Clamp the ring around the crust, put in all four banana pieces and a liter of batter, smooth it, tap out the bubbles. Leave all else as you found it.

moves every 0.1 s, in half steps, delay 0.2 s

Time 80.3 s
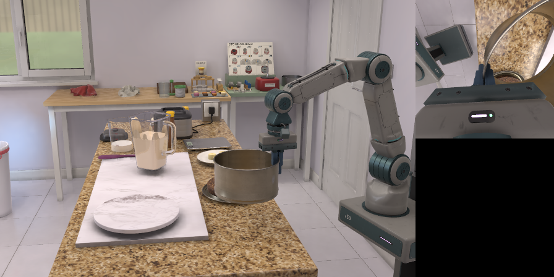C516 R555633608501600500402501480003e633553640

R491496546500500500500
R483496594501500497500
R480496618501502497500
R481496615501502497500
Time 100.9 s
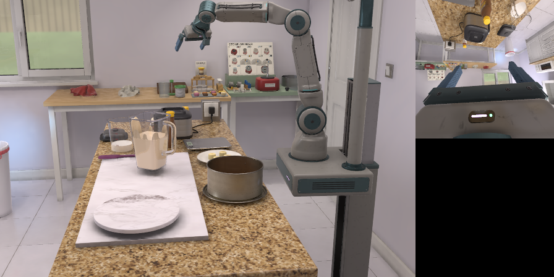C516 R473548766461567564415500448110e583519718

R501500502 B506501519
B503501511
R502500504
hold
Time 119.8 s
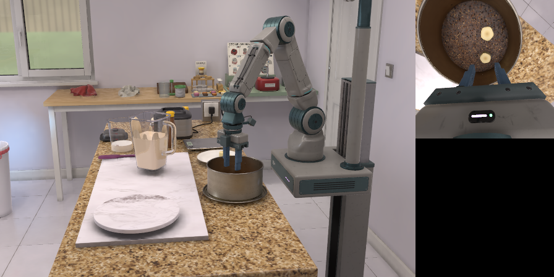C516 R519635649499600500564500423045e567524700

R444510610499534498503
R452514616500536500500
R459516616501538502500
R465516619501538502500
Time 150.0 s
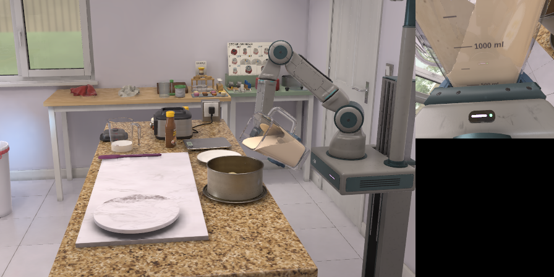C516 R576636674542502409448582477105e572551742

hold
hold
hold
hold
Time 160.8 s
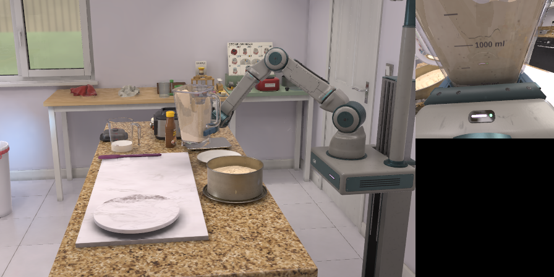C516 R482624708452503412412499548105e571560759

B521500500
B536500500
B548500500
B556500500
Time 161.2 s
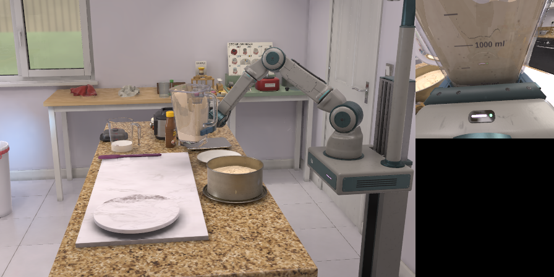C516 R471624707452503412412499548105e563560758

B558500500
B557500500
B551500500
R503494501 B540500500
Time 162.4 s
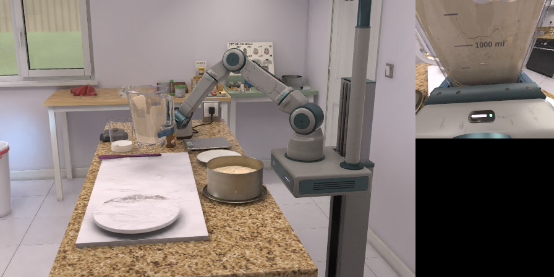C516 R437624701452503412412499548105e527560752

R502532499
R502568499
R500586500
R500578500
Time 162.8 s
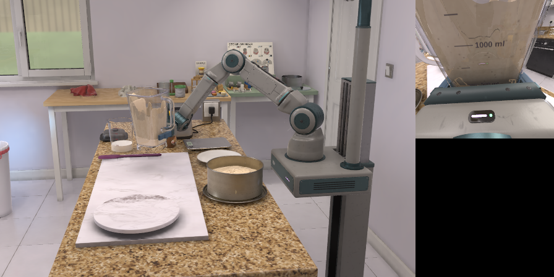C516 R437632701452503412412499548105e524565753

R504566498
R502552499
R503538501
R503526501
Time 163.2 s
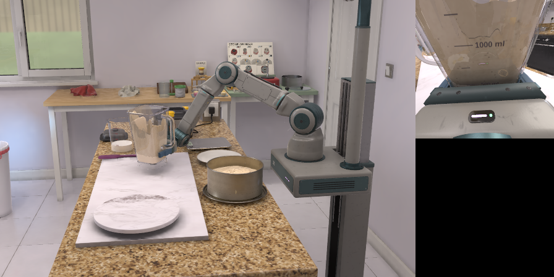C516 R437647701452503412412499548105e519576756

R502512499
R502502499
hold
hold
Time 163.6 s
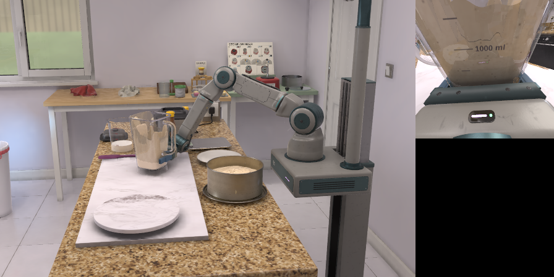C516 R437651701452502412412498548105e518579756

hold
hold
hold
hold
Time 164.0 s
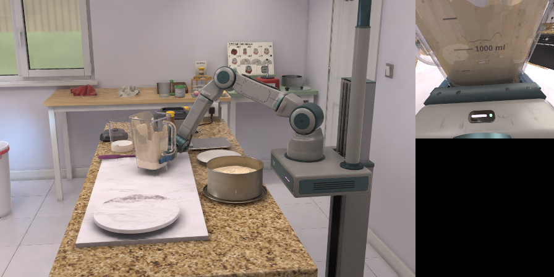C516 R437651701452502412412498548105e518579756

R500496500500500500500
hold
hold
hold
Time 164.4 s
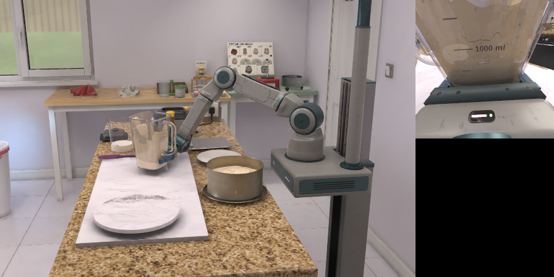C516 R437651701452502412412498548105e518579756

hold
hold
hold
hold
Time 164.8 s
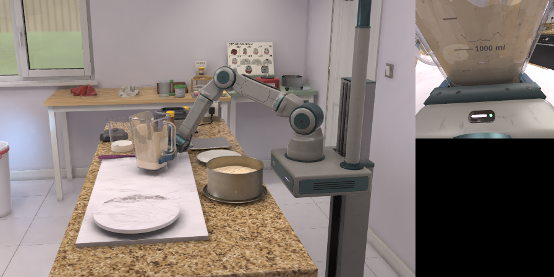C516 R437651701452502412412498548105e518579756

R502500499500500500510
hold
R504502503
R508516514509500491500
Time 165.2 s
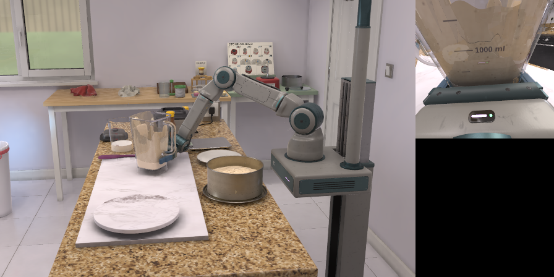C516 R437650701452502412412497548110e518579756

R516528530517500486500
R527520549517500489500
R536504565513500491500
R539486572513500491500
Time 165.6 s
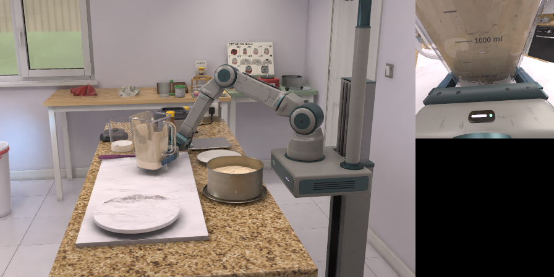C516 R441655709452515413412500548110e520575757

R539470572516500491500
R535446560519498489500
R531424552524498489500
R532426533532486501500
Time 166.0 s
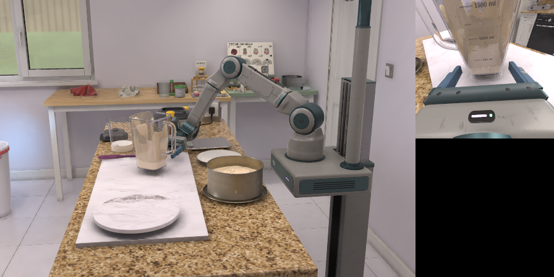C516 R448648722454527415412500548110e528563758

R535442515538470516460
R531466506539458526460
R524484503540452531460
R515496503540450531476
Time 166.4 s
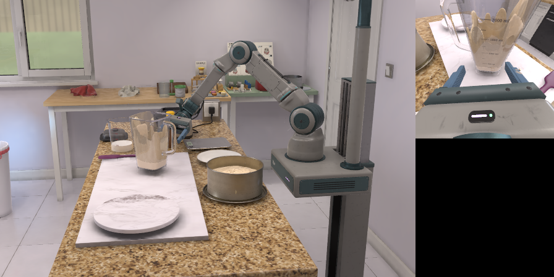C516 R456636727466545418406481529070e536549751

R508500507540448531500
R502504512539448529500
R498508517538448527500
R491510521538448527500
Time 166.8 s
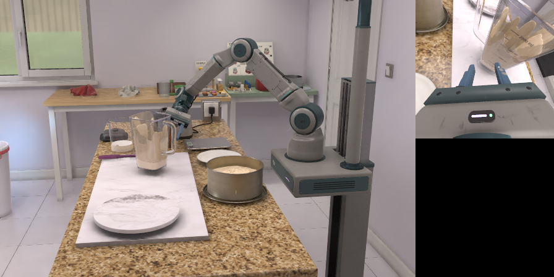C516 R458635729483563424411457484046e535548747

R484510525537448525500
R475512530538448523500
R469514535539448522500
R462512539539446522500
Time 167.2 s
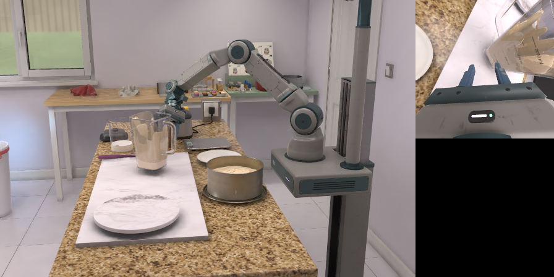C516 R455638734496581441435453440046e531550743

R454510541540446519500
R444508544541446516500
R436508546543446515500
R426510552543446513500
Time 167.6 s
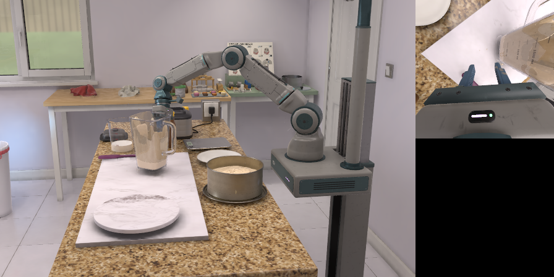C516 R445640743502594467473469409046e523557739

R419512551542448511500
R433534539532462508500
R458552523519478506500
R483542511511492503500
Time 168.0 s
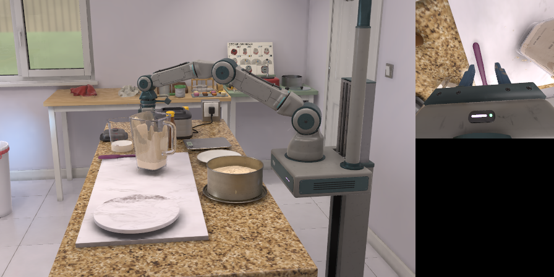C516 R429644753501600496509496401046e513572735

R495516503
hold
R500500500498500501500
hold
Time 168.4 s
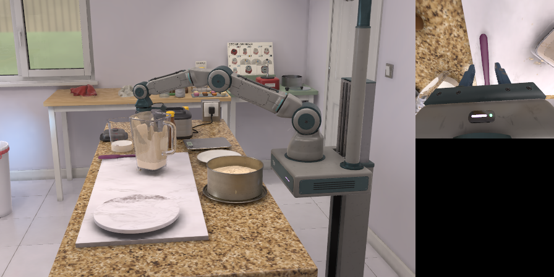C516 R427649754500600501513501401046e511576734

hold
hold
hold
hold
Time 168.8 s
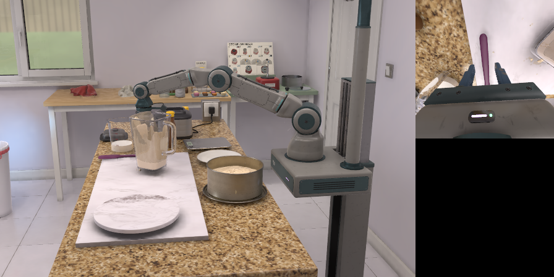C516 R427649754500600500513500401046e511576734

hold
R500526500
R498550501500502500500
R498560501
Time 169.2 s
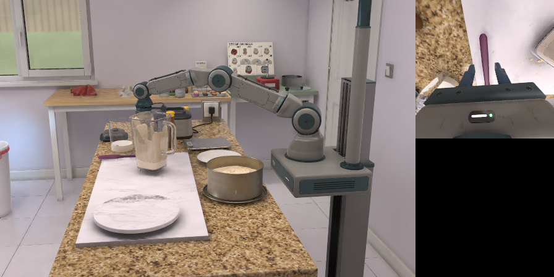C516 R427651754500600500513500401046e511576734

R499554503
R499546503
R500540500
R500524500
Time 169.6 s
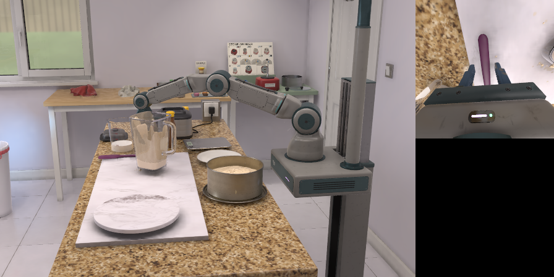C516 R427663755500600500512500401046e509581735

hold
hold
R500504500502500499460
R500504500502500499460
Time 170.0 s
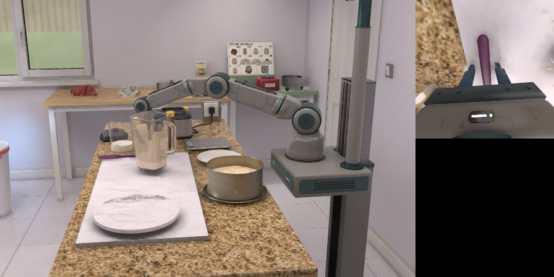C516 R426665755499600500512500401046e509582735

R501504502500500500460
R500504504500502500480
hold
R501504502502500499500
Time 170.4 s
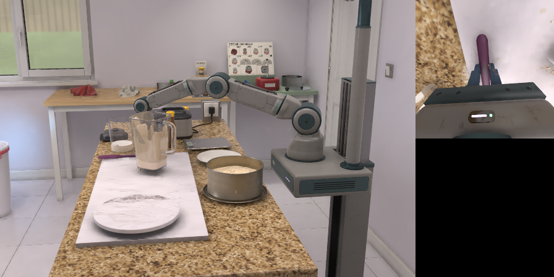C516 R426665754499600500512500401020e509582735

hold
hold
hold
hold
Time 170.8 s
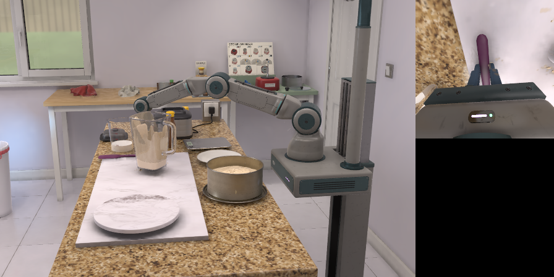C516 R426665754499600500512500401020e509582735

hold
hold
hold
hold
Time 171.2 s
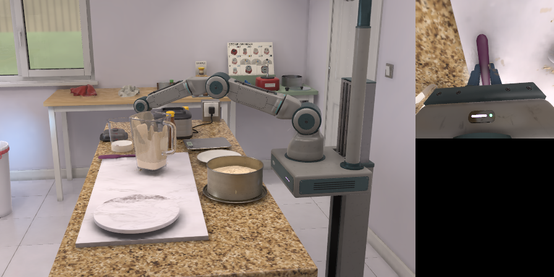C516 R426665754499600500512500401020e509582735

hold
hold
hold
hold
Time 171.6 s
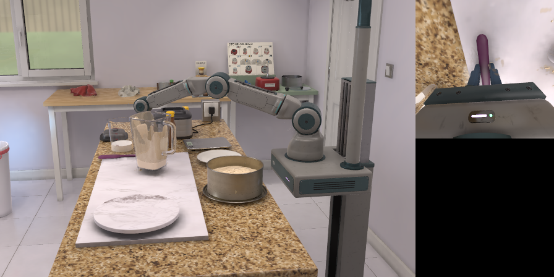C516 R426665754500600500512500401020e509582735

hold
hold
hold
R501462502
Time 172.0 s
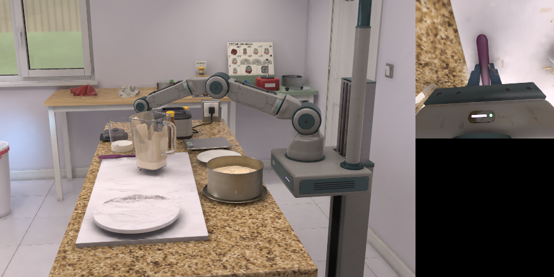C516 R426665754499600500512500401020e509582735

R501420502
R505388493500498500500
R511382487500496500500
R514378481502494499500
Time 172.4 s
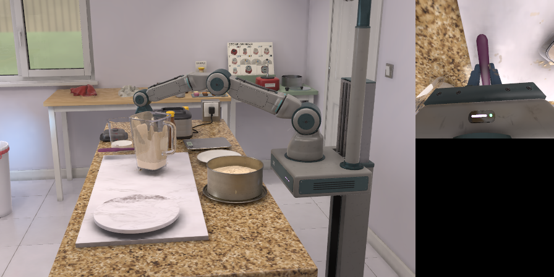C516 R427648754500600501513501401020e511576734

R519376476502494499500
R520374473502494499500
R522374474504494498500
R522374474504492498500
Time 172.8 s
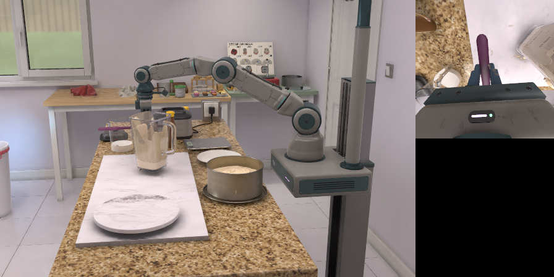C516 R431621749500600502517502402020e517564731

R526378468504490498500
R538392452506482499500
R554410436510472497500
R568438420512464498500
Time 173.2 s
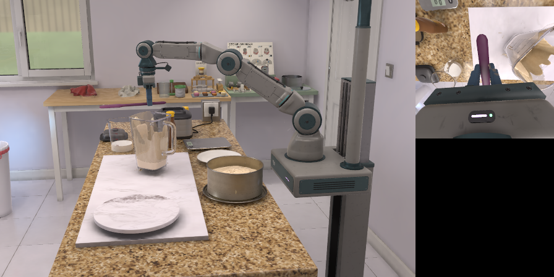C516 R437599742501600506526505403020e522554726

R575468409514458497500
R580488404516454496500
R581494403518452495500
R581498403518452495500
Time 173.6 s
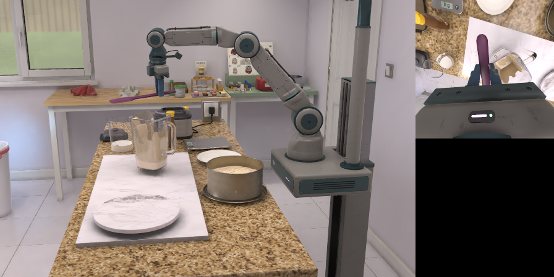C516 R453591723499599516554514417020e541536714

R580498404516452496500
R578498405516452496500
R573500408518450495500
R561504421519448494500
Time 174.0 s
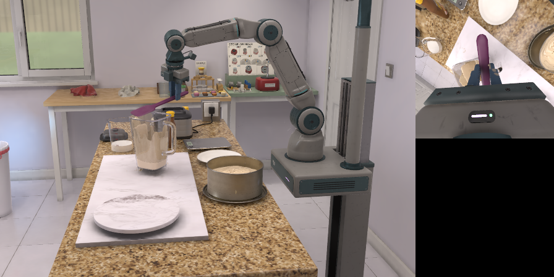C516 R470590702494596528580522444020e558526707

R550508436519446494500
R538512452518444495500
R529514461518444495500
R520516471519444494500
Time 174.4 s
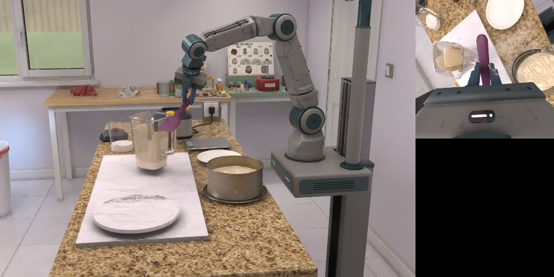C516 R482592688484591538596524484020e568522704

R513518477519446494500
R512518480518446495500
R510518481518444495500
R510516481519444497500
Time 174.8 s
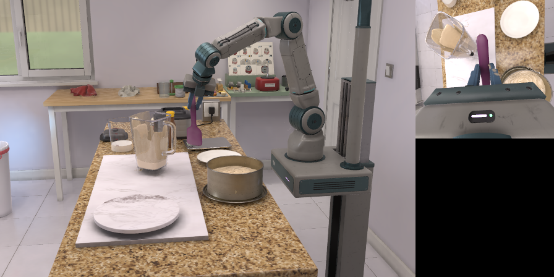C516 R485596682471586542594519527020e573521704

R510518481519444497500
R510518481520444496500
R510522481519446494500
R510540481516454496500
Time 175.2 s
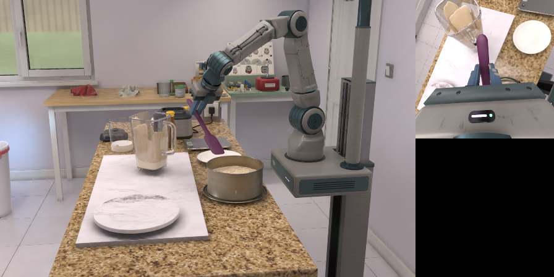C516 R488601678454580538571507570020e578520705

R507560485512462498500
R505576493506478499500
R503578496
R500552500499500498500
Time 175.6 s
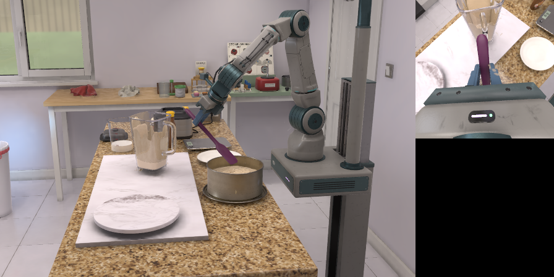C516 R489614675448578533554500584020e577520704

hold
R503500501
R503498501500500500500
R500500500
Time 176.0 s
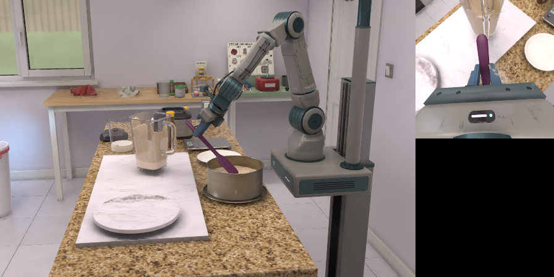C516 R489619675448579533554500584020e573521702

hold
hold
hold
hold
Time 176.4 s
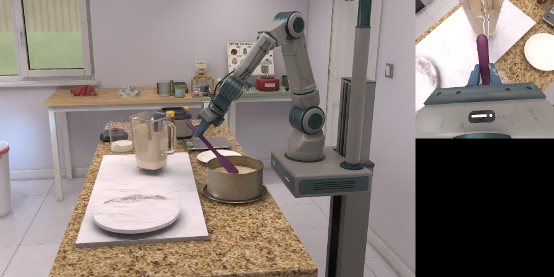C516 R489619675448579533554500584020e573521702

R498500501
hold
hold
hold
